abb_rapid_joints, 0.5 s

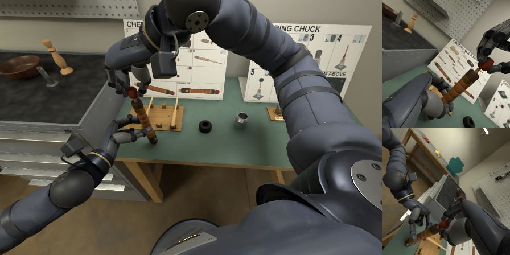R joints 87 39 -54 127 78 -80 24, 435 -40 1109, 25 6 -97, 50 85 18, 16, tips 14 32 124, 24 63 125, 6 62 125, -10 43 56, -22 41 51. L joints 48 45 -74 135 -3 -43 143, 440 -38 977, 12 -96 -25, -99 -12 -1, 20, tips 15 -29 125, 24 -64 125, 6 -64 126, -10 -43 56, -22 -42 51. Torso joints 633. Base. Camera 118 -32 1337, 55 -28 -79, -45 -89 0
T_ROB_R: MoveAbsJ [86.9,39.2,-54.5,126.8,78.2,-80.0,24.2], vmax, fine, tool0;
T_ROB_R: g_MoveTo 15.8;
T_ROB_R: Set_thumb [14.5,31.5,124.1];
T_ROB_R: Set_index [23.7,62.7,124.8];
T_ROB_R: Set_middle [6.0,61.9,125.2];
T_ROB_R: Set_ring [-10.0,43.0,55.7];
T_ROB_R: Set_little [-21.7,41.5,50.9];
T_ROB_L: MoveAbsJ [47.9,44.7,-73.5,134.5,-3.3,-42.5,143.3], vmax, fine, tool0;
T_ROB_L: g_MoveTo 20.2;
T_ROB_L: Set_thumb [15.0,-28.9,124.7];
T_ROB_L: Set_index [24.5,-64.1,125.2];
T_ROB_L: Set_middle [6.1,-64.2,125.6];
T_ROB_L: Set_ring [-9.9,-43.1,56.2];
T_ROB_L: Set_little [-21.8,-41.6,51.2];
Set_torso [632.6];
Set_base [0.0,0.0,0.0];

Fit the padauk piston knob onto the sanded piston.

T_ROB_R: MoveAbsJ [85.3,39.8,-55.2,127.9,76.5,-79.0,24.4], vmax, fine, tool0;
T_ROB_R: g_MoveTo 0.7;
T_ROB_R: Set_thumb [15.1,38.8,122.7];
T_ROB_R: Set_index [23.5,60.6,124.5];
T_ROB_R: Set_middle [5.9,56.9,123.3];
T_ROB_R: Set_ring [-10.1,43.3,55.5];
T_ROB_R: Set_little [-21.3,41.5,50.8];
T_ROB_L: MoveAbsJ [47.9,44.6,-73.5,134.5,-3.3,-42.6,143.3], vmax, fine, tool0;
T_ROB_L: g_MoveTo 5.2;
T_ROB_L: Set_thumb [15.5,-37.3,122.9];
T_ROB_L: Set_index [24.0,-60.4,124.3];
T_ROB_L: Set_middle [6.2,-58.8,123.3];
T_ROB_L: Set_ring [-10.0,-43.3,56.1];
T_ROB_L: Set_little [-21.1,-40.8,51.9];
